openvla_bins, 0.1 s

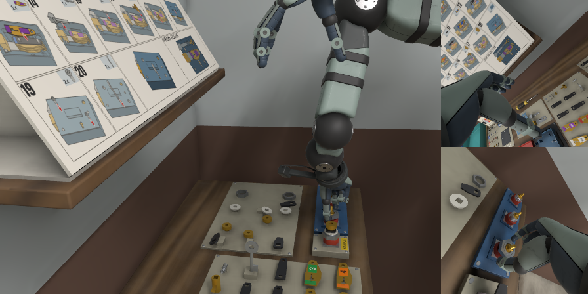R 246 143 949, 6 94 34, 52 -32 79, 24, tips 14 15 104, 13 65 105, 6 38 53, -9 36 47. L 104 -117 551, 6 94 34, 99 -3 -10, 81, tips 13 10 103, 18 -89 104, 3 -89 105, -11 -90 102. Base. Camera 1320, -6 -94 -34

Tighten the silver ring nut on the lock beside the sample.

129 128 128 126 90 114 76 128 128 128 128 128 128 128 129 129 128 128 130 128 128 128 128 128 128 255 128 128 128 128 128 128 128 128 128 128 128 128 128 128 128
